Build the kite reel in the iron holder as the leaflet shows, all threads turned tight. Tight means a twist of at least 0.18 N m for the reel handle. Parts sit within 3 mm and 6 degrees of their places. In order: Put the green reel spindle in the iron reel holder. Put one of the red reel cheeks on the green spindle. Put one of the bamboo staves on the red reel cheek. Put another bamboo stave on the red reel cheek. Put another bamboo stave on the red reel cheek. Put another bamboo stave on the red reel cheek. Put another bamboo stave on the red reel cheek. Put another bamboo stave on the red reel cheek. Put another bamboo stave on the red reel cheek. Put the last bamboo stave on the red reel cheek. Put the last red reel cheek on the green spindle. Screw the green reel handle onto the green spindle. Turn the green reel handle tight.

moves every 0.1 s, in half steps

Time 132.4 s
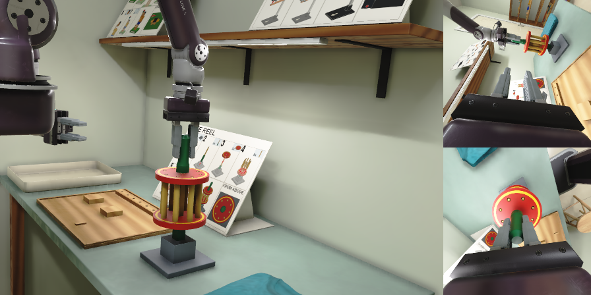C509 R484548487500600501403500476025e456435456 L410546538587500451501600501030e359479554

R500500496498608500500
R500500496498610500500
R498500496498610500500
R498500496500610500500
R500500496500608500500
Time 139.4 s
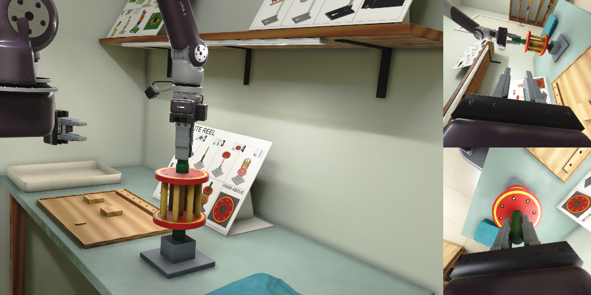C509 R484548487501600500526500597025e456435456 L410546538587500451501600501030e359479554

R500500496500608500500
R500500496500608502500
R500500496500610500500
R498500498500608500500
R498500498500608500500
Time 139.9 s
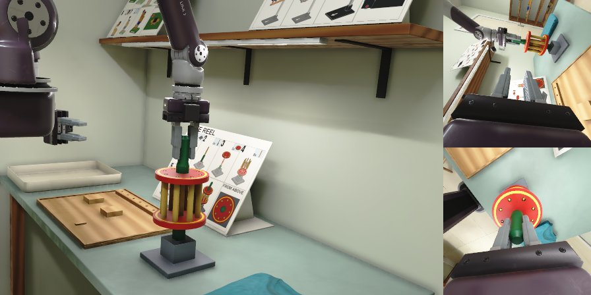C509 R484549486501600500596499527025e456435456 L410546538587500451501600501030e359479554

R500500496500610500500
R500500496500610500500
R500500498500600500500
R500500498500562500500
hold
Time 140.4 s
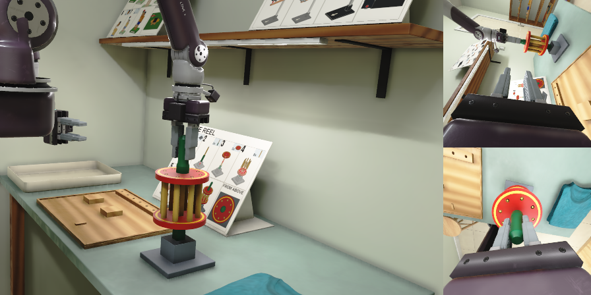C509 R484549486500600500587500450025e456435456 L410546538587500451501600501030e359479554

hold
R498500496500500500500
hold
hold
R500500498500454502510
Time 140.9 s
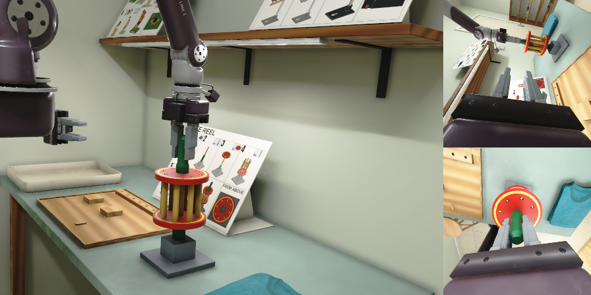C509 R484549486501600501589500454025e456435456 L410546538587500451501600501030e359479554

R500500498500408502500
R500500498500392502500
R500498498500390500500
R500498496500392500500
R500498496500392502500
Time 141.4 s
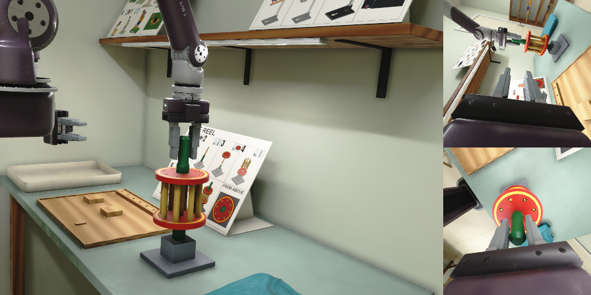C509 R484549486500600500586500551035e456435456 L410546538587500451501600501030e359479554

R500498496500392502500
R500500498500392500500
R500500498502390500500
R500498496500392502500
R500498496500392500500
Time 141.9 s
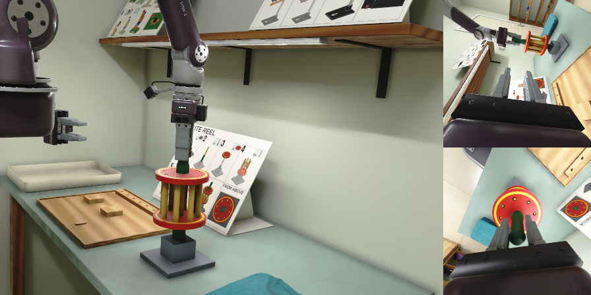C509 R484549486500600500499500600035e456435456 L410546538587500451501600501030e359479554

R500498498500392500500
R500498498500392502500
R500500498500392502500
R500500496500390500500
R500498496502392500500
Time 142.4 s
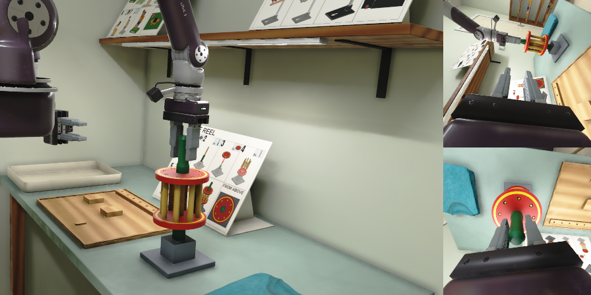C509 R484549486500600500414500550035e456435456 L410546538587500451501600501030e359479554

R500498496502390500500
R500498496500390500500
R500498498500392500500
R500500498500390500500
R500500498500392500500
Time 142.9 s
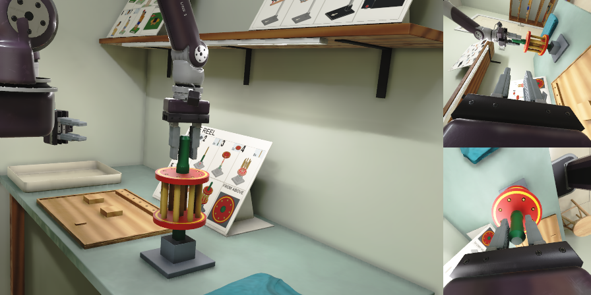C509 R484549486500600500413500451035e456435456 L410546538587500451501600501030e359479554

R500498498500392500500
R500498496500390500500
R500498496500390500500
R500498498502392502500
R500498498502392502500
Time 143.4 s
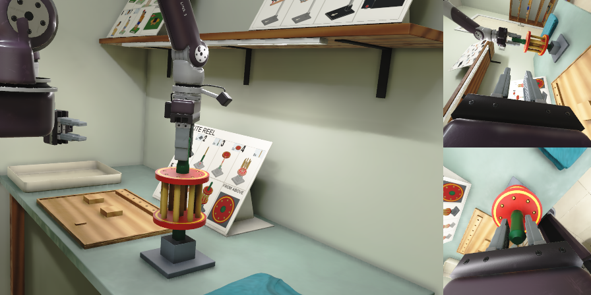C509 R484549487500600500498500400035e456435456 L410546538587500451501600501030e359479554

R500498496500392500500
R500500496500406500465
R500500498502484500500
R500498498502566500500
R500498498500604498500
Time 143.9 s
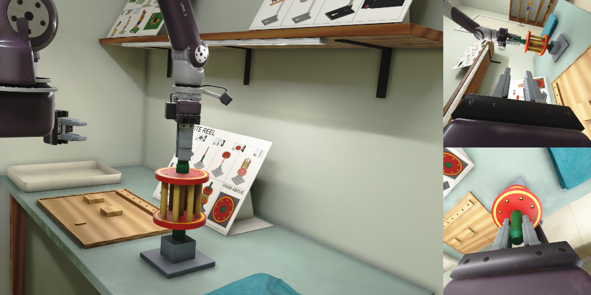C509 R484549486500600500513500401025e456435456 L410546538587500451501600501030e359479554

R500498498500610498500
R500498496500608500500
R500498496500610500500
R500498496500610500500
R500498496498608500500
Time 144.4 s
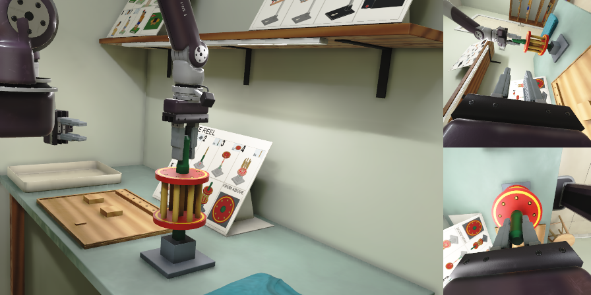C509 R484549486500600501421501439025e456435456 L410546538587500451501600501030e359479554

R500498496498610500500
R500498496498610500500
R500498496498610500500
R498498496498608500500
R498498496498610500500
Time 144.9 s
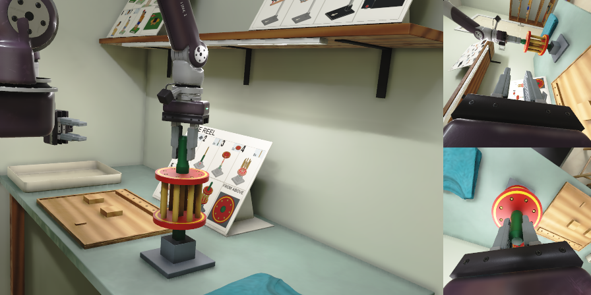C509 R484549487501600501407500537025e456435456 L410546538587500451501600501030e359479554

R500498496500610500500
R500498496500610500500
R500498496500608500500
R500498498500608500500
R498498498500610500500
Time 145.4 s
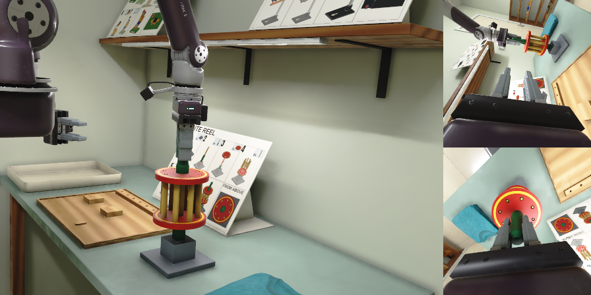C509 R484549487501600500485500599025e456435456 L410546538587500451501600501030e359479554

R498498496500608500500
R500498496500608500500
R500498496500610502500
R500498496500610502500
R498498498500608500500
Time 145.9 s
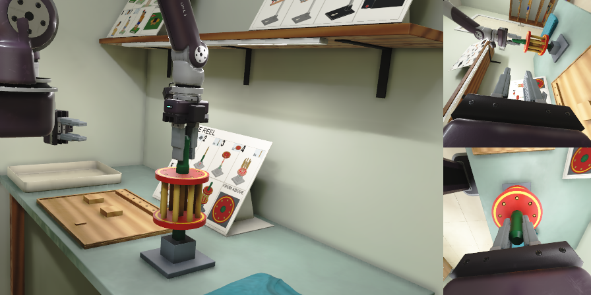C509 R484549486500600501577499563025e456435456 L410546538587500451501600501030e359479554

R498498498500610500500
R498498496500608500500
R500498496500608500500
R500498498500608500500
R500498498500602500500
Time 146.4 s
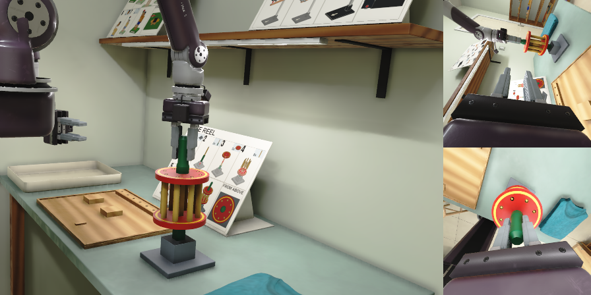C509 R484549486501600500594500467025e456435456 L410546538587500451501600501030e359479554

R500498496500564500500
hold
hold
hold
R498498498500456500510
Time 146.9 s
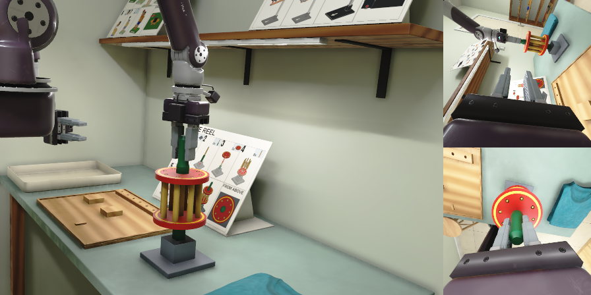C509 R484549486500600501589500454027e456435456 L410546538587500451501600501030e359479554

R498498498500412502500
R500500496500396502500
R502500496500396500500
R500498498500394500500
R500498498500394500500
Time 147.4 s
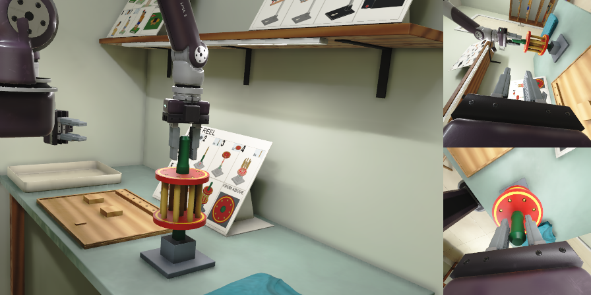C509 R484549487500600500588500548035e456435457 L410546538587500451501600501030e359479554

R500498498500394500500
R500498496500394502500
R500498496500396502500
R500500498502396500500
R500500498502396500500
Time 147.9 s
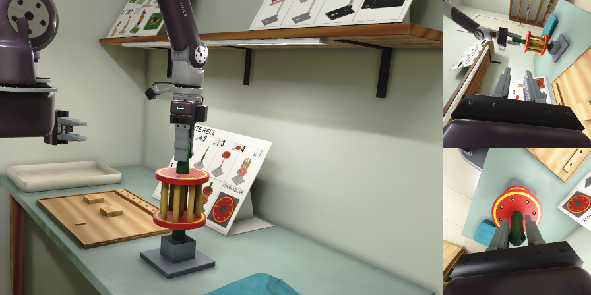C509 R484549487500600501507499600035e456435457 L410546538587500451501600501030e359479554

R500498496500394500500
R500498496500396500500
R500498498500396500500
R500498498500394500500
R500498496500396502500
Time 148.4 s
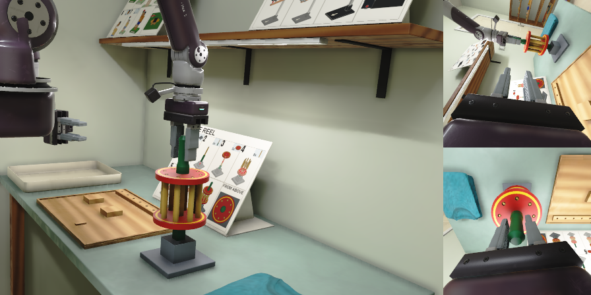C509 R484549487500600500420500559035e456435456 L410546538587500451501600501030e359479554

R500500496500396502500
R500500498500394500500
R500498498500396500500
R500498496500394500500
R500498496502396500500
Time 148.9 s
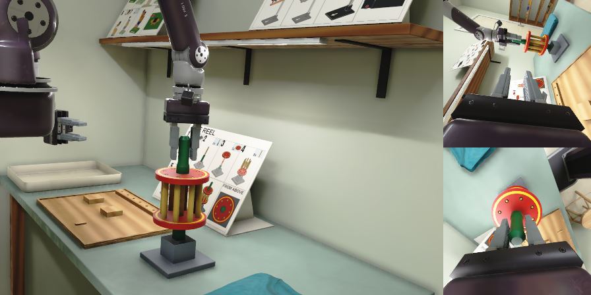C509 R484549486500600500407500464035e456435457 L410546538587500451501600501030e359479554

R500498498502396500500
R500498498500396500500
R500498496500394500500
R500498496500394500500
R500500496500394500500
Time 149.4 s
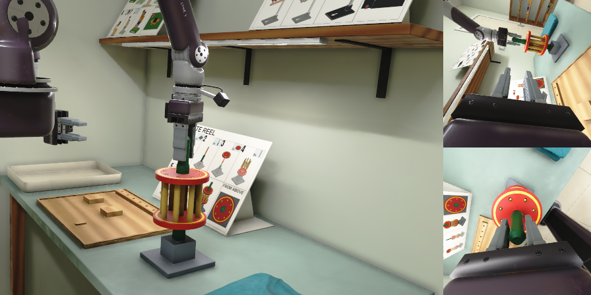C509 R484549486500600500480500402035e456435457 L410546538587500451501600501030e359479554

R500500498502396500500
R500498498502412500465
R500498496500484500500
R500498496500562500500
R500498496500600500500
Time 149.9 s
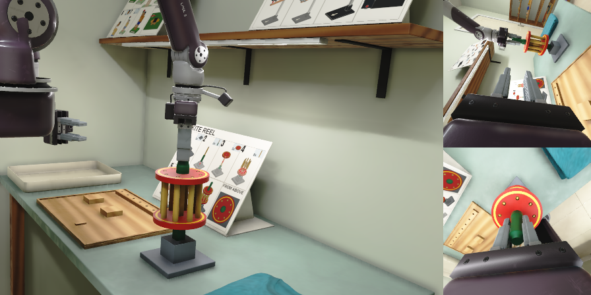C509 R484549486500600501494501400025e456435456 L410546538587500451501600501030e359479554

R500498498500606500500
R498498498500606500500
R498498498500606500500
R500498496500606500500
R500498496500604500500
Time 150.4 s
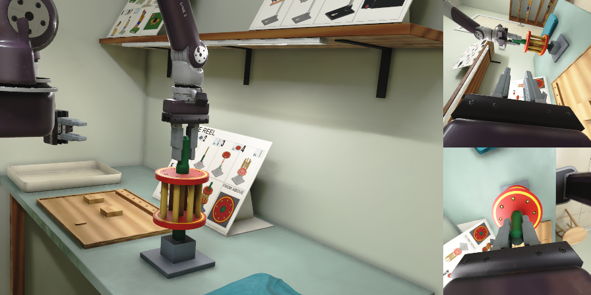C509 R484549486500600501412501452025e456435456 L410546538587500451501600501030e359479554

R500498496500604500500
R500498498498606500500
R500498496498606500500
R498498496500604500500
R498498496500604500500
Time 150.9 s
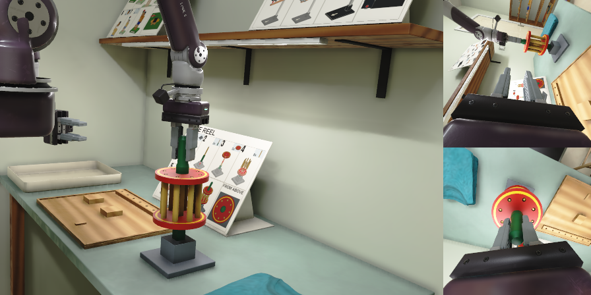C509 R484549486501600500412500547025e456435457 L410546538587500451501600501030e359479554

R500498496500606502500
R500498496500606502500
R498498498500606500500
R498498498500606500500
R500500496500606500500
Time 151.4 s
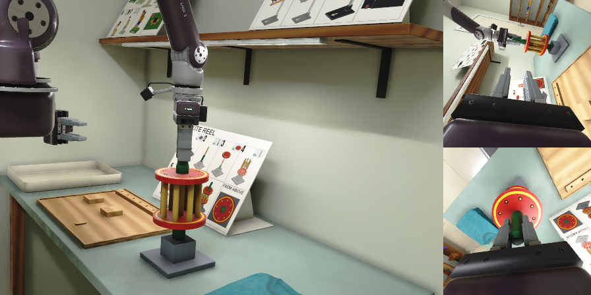C509 R484549486500600500493500600025e456435457 L410546538587500451501600501030e359479554

R500500496500606500500
R500498498500604500500
R500498498500606500500
R500500496500606500500
R500500496500606500500
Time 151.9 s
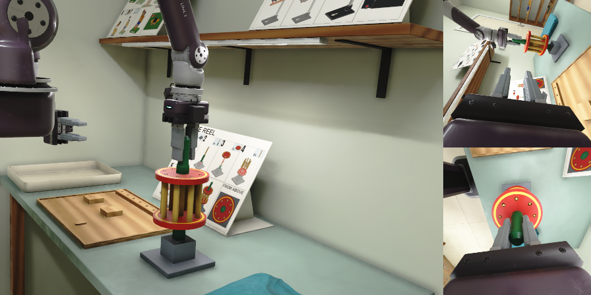C509 R484549487500600501579499561025e456435457 L410546538587500451501600501030e359479554

R500500496500608500500
R500498496498606500500
R498498496498606500500
R498500496500606500500
R498500496500598500500
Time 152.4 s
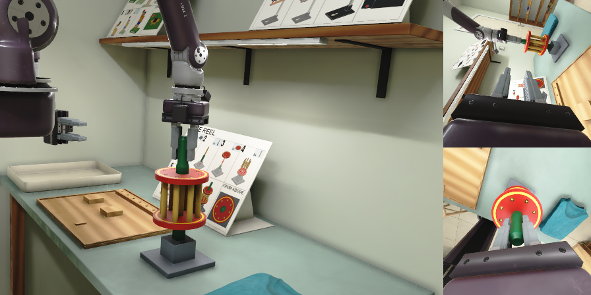C509 R484549486501600500594500466025e456435457 L410546538587500451501600501030e359479554

R500498496500564500500
R500498498
hold
hold
R500498498500456502510
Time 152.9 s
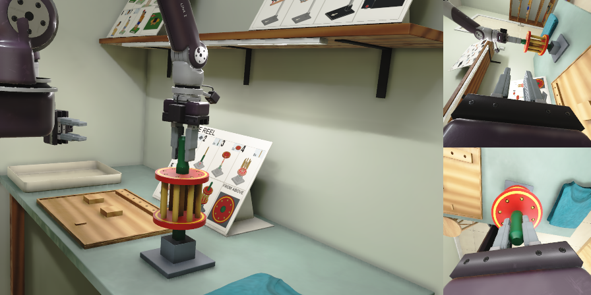C509 R484549486500600500589500454025e456435457 L410546538587500451501600501030e359479554

R500498498500410502509
R500500498500392500500
R498500496502392500500
R498498496502390502500
R500498496500392500500
